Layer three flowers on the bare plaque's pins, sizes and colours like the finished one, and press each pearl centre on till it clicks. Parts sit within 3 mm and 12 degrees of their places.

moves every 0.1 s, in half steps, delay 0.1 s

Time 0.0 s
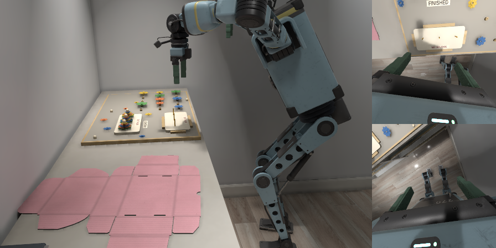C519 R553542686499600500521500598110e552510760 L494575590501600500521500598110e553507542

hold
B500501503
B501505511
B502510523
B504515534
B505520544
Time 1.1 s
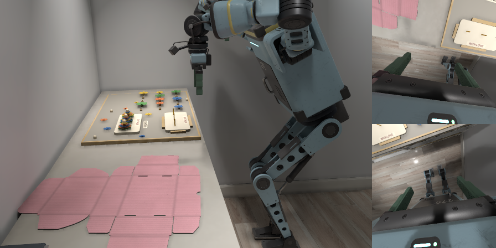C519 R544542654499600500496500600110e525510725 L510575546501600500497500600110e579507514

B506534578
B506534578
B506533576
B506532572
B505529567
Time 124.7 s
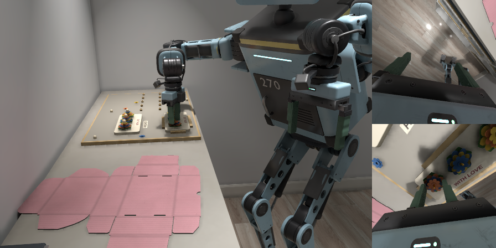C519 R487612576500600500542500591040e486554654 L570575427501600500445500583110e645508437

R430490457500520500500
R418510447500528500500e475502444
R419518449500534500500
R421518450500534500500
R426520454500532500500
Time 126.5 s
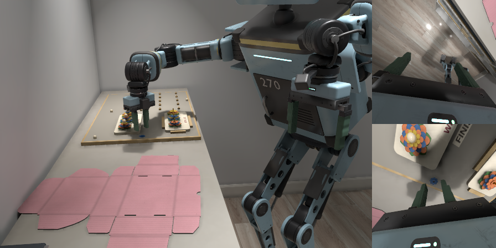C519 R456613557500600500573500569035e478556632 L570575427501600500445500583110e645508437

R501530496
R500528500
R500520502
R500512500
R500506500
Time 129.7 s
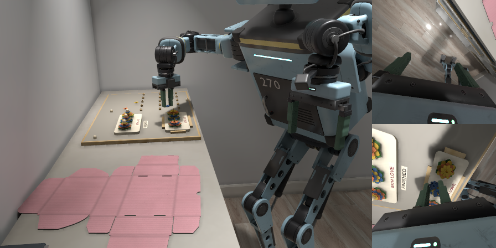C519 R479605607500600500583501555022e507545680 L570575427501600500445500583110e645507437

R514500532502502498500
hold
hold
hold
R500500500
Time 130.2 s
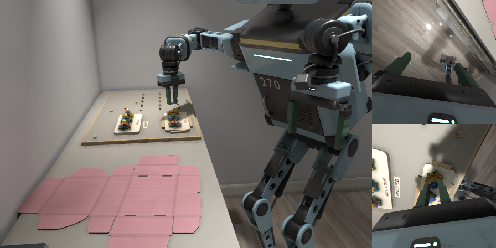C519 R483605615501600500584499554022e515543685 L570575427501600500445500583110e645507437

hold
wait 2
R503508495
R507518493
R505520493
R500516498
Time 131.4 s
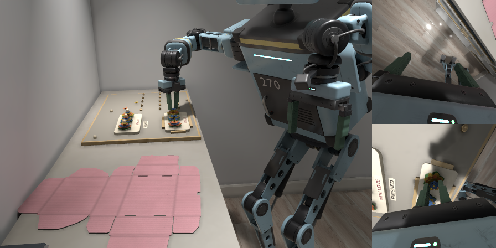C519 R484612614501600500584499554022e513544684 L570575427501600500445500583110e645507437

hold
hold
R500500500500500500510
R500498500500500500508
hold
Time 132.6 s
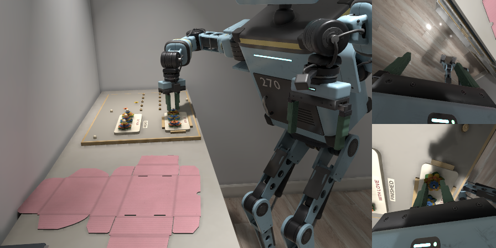C519 R483611614500600500584500554030e513543684 L570575427501600500445500583110e645507437

R429486543500492500500
R416500551500488500500
R414506552500484500500
R414510552500482500500
R414512552498482502500
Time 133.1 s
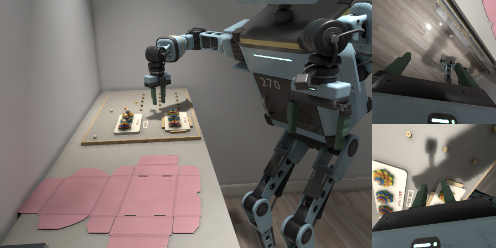C519 R465608625501600500579499562034e514543684 L570575427501600500445500583110e645507437

R414512552498480502500
R414510552500480502500
R414512552500480500500
R414512552500482500500
R418512549500484502500
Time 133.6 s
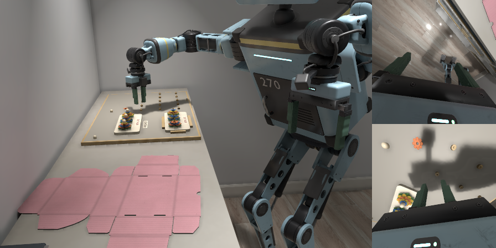C519 R442611639501600499566500575034e507546680 L570575427501600500445500583110e645507437

R425512545500486502500e461510467
R444508536
R460502522502496502500
R482504510
R495502503500498502500
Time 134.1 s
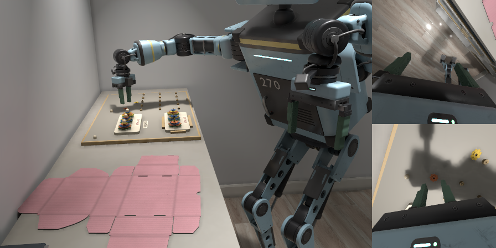C519 R425613650501600500559500581034e498549671 L570575427501600500445500583110e645507437

hold
R500500500
hold
hold
hold
R502512502
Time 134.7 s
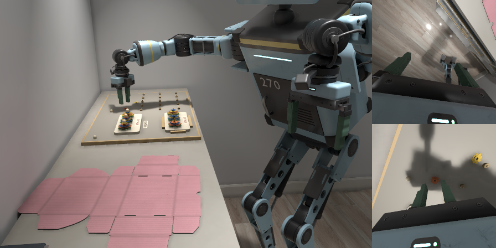C519 R424613650500600500558500582034e498549671 L570575427501600500445500583110e645507437

R503526504
R503530504
R500526500
R500520500
R500512500
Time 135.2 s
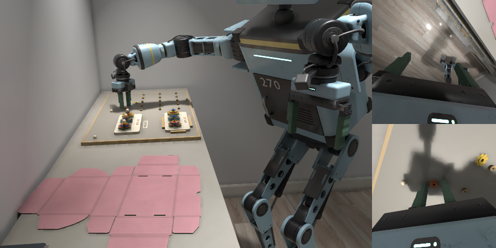C519 R424620651500600500558500582034e498550671 L570575427501600500445500583110e645507437

R500506500
hold
hold
R500500500500500500485
hold
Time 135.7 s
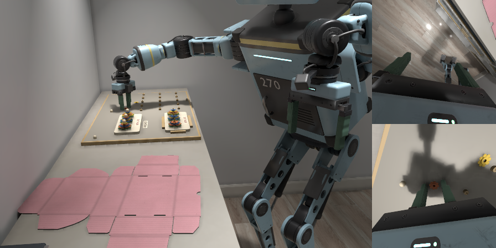C519 R424621651500600500558500582033e498550671 L570575427501600500445500583110e645507437

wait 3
R500500500500500500496
hold
hold
R500482500
R504464497
R517444484500504500500
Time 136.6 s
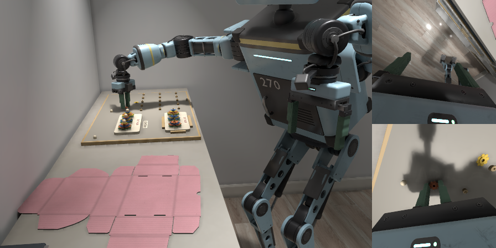C519 R424619651500600500558500582022e498550671 L570575427501600500445500583110e645507437

R535436469500508500500
R555446450502510500500
R573466437502512498500
R580484429500514498500
R579496427500516498500
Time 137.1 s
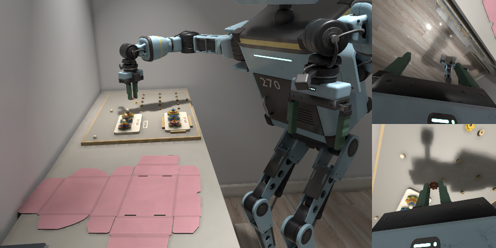C519 R438605638500600501565500576022e504546677 L570575427501600500445500583110e645507437

R581502427500516498500
R581502427500516498500
R581502425498518498500
R581502425500518498500
R581502427500516500500
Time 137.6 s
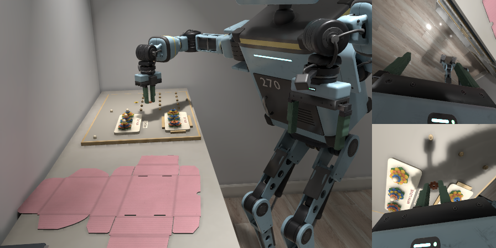C519 R458605621500600500575500566022e508545680 L570575427501600500445500583110e645507437

R579502427500514500500
R578500430500512498500
R571500435500510498500
R555502450500508500500e473502479
R538502466
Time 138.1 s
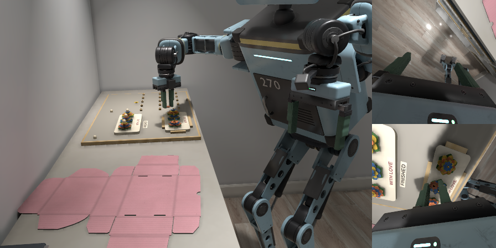C519 R479605601500600500582500557022e502547675 L570575427501600500445500583110e645507437

R519500482498502498500
hold
R500500500
hold
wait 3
R503508493
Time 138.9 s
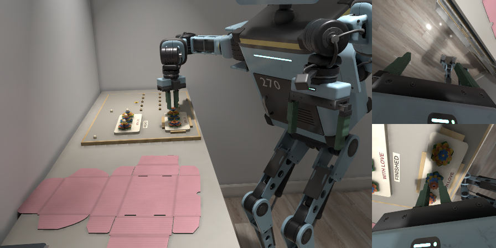C519 R484605597500600500584500555022e500547673 L570575427501600500445500583110e645507437

R506516489
R506518491
R501516496
R500516500
R500516500
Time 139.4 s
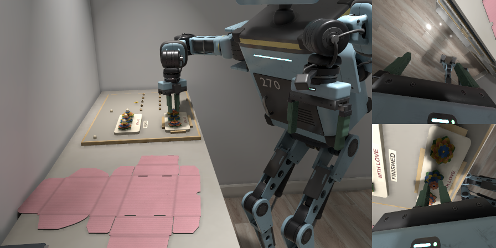C519 R485608595501600500584500555022e498548672 L570575427501600500445500583110e645507437

R500518500
R500516500
R500510500
hold
hold
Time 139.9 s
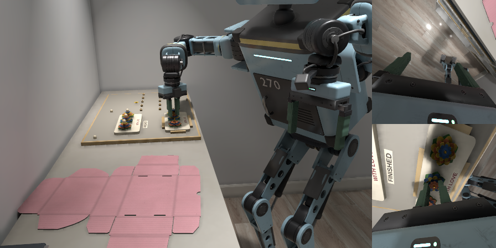C519 R485613595500600500584500555022e498549671 L570575427501600500445500583110e645507437

R500500500500500500510
R500498500500500500508
hold
hold
hold
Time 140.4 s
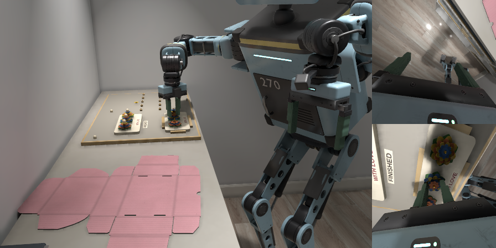C519 R485613595500600500584500555030e498549671 L570575427501600500445500583110e645507437

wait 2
R495480507
R489464518
R472468544500494500500
R455484572500486500504
R446496586500482500500
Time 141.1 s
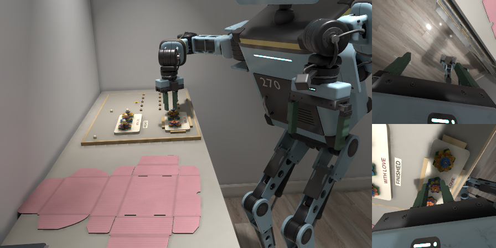C519 R481607602500600500582500557032e502547675 L570575427501600500445500583110e645507437

R445504591500478500500
R444508589500472500500
R444508589500470500500
R442510589500468502500
R442510589500466502500
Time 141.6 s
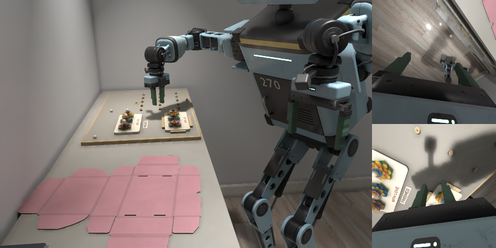C519 R465608626501600499566500575034e514543685 L570575427501600500445500583110e645507437

R444508589500466500500e514504511
R444508589500466500500e509504504
R444508587500466502500e500500500
R444510589500468502500e493502497
R444508587500470502500
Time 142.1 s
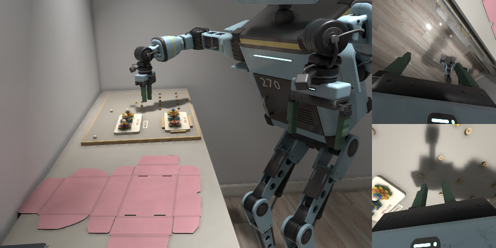C519 R450611651500600499540500592034e518543687 L570575427501600500445500583110e645507437

R444508587500472500500
R445508584500476500500
R450508577500480502500
R463506560502486502500
R473504540502492502500
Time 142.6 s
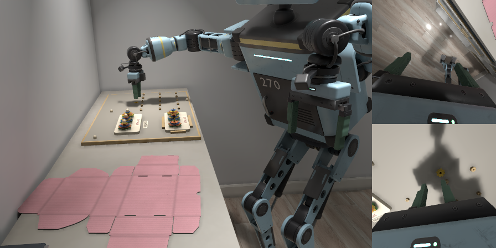C519 R435613673500600499518501598034e512544683 L570575427501600500445500583110e645507437

R485502519
R495502505500498500500
hold
hold
hold
hold
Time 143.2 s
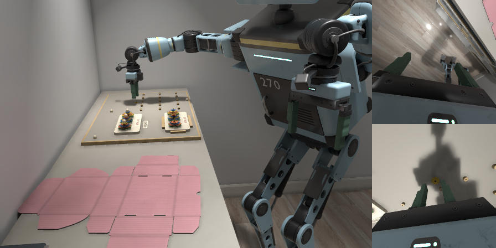C519 R433614677500600500515500599034e509545681 L570575427501600500445500583110e645507437

hold
R503512504
R505524505
R505528503
R502526502
R500518500
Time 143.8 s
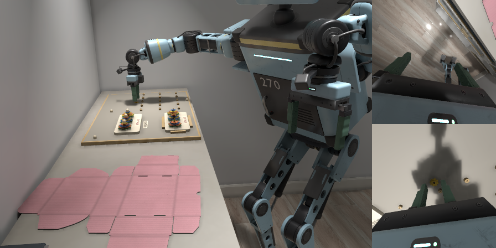C519 R433617678500600500516500599034e509546681 L570575427501600500445500583110e645507437

R500512500
hold
R500502500
R500500500500500500485
hold
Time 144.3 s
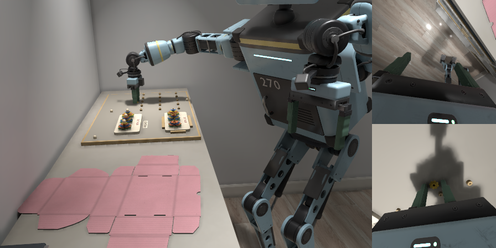C519 R434621678500600500515500599034e509546681 L570575427501600500445500583110e645507437

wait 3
R500500500500500500496
hold
hold
R500484500
R501466496
R509444482
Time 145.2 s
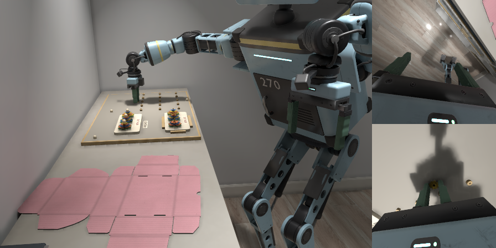C519 R434619678501600500515500599022e509546681 L570575427501600500445500583110e645507437

R519434464
R533444438
R543464418500502500500
R547482407e517500513
R549494407500502498500
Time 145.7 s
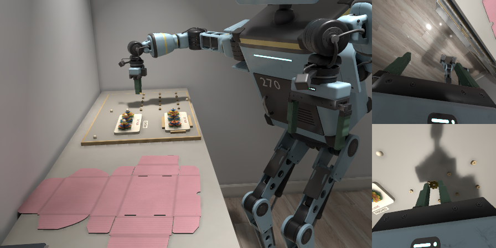C519 R440605665500600500516500599022e515543685 L570575427501600500445500583110e645507437

R548500405
R548502405
R548502405
R546502405500502500500
R546502405
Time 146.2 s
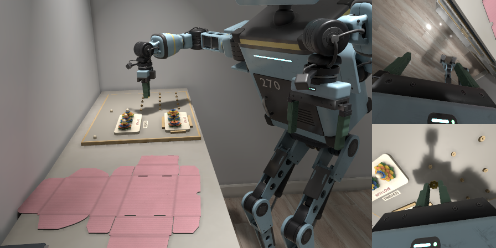C519 R452605642500600500517500599022e516543686 L570575427501600500445500583110e645508437

R548500405500502498500
R548500405
R546500405
R546502405
R546500405500502500500e448512455
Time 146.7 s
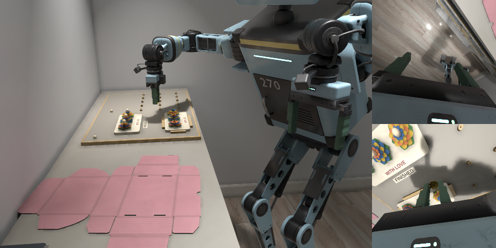C519 R466605613500600500519500598022e507546679 L570575427501600500445500583110e645508437

R548500405e447508449
R546500405e446508441
R545502409
R541500417
R532500437
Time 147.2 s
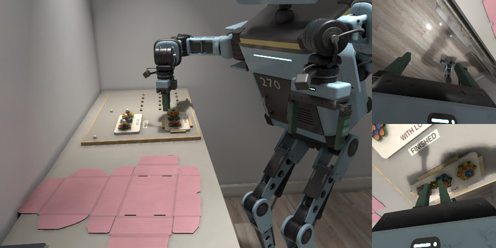C519 R479605587500600500519500598022e492549664 L570575427501600500445500583110e645507437

R522500457500502500500
R512500477
hold
hold
hold
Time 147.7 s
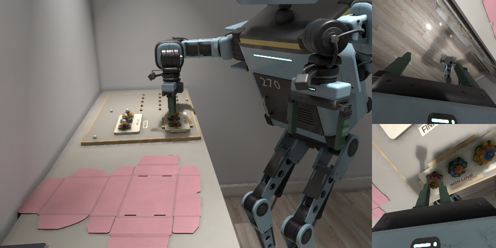C519 R485605577500600500520500598022e486551654 L570575427501600500445500583110e645507437

hold
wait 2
R508508500
R514518499
R510520498
R504518499
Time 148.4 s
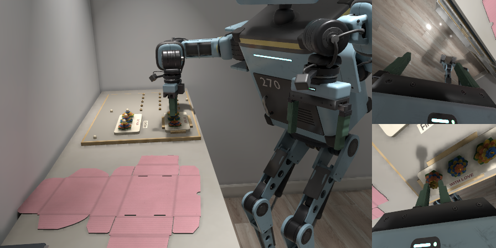C519 R486606577500600500520500598022e486552655 L570575427501600500445500583110e645507437

R500518500
R500518500
R500518500
R500516500
R500510498
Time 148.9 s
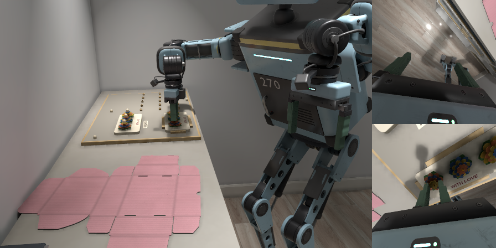C519 R487611577500600500520500598022e486554654 L570575427501600500445500583110e645507437

hold
R500502500
hold
hold
R500500500500500500510
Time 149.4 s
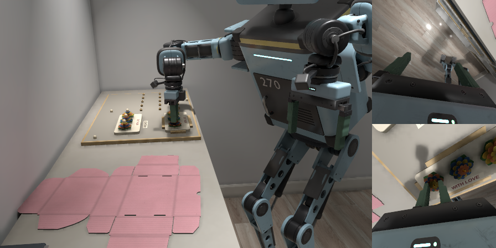C519 R487612577500600500520500598022e486554654 L570575427501600500445500583110e645507437

R500500500500500500508
hold
R500498500
hold
hold
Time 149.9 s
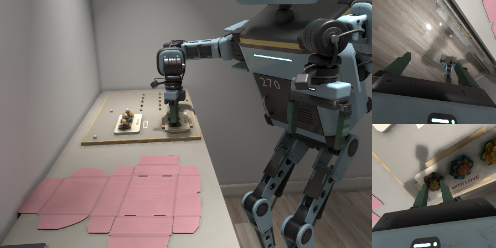C519 R487612577500600500520500598030e486554654 L570575427501600500445500583110e645507437

hold
hold
R500482508
R498464523
R495466556500502500500
R495478587500504498495
